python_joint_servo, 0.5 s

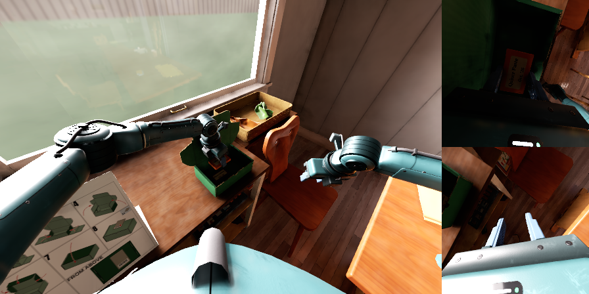R joints 63 77 -77 126 58 -71 59, 416 -323 182, 37 -4 -93, -10 -99 0, 43. L joints 81 7 -101 61 86 -61 3, 571 -17 121, 16 -19 -97, -79 -62 0, 51. Torso joints 459. Base. Camera 113 -4 614, 74 -3 -67, -4 -100 0
right.servo_j([1.095, 1.344, -1.341, 2.200, 1.021, -1.239, 1.036])
right.gripper.move(0.043)
left.servo_j([1.407, 0.129, -1.756, 1.065, 1.507, -1.060, 0.059])
left.gripper.move(0.051)
torso.move(0.459)
base.move(0.000, 0.000, 0.000)

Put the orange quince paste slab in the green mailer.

left.servo_j([1.307, 0.085, -1.765, 0.952, 1.469, -0.992, 0.006])
left.gripper.move(0.046)
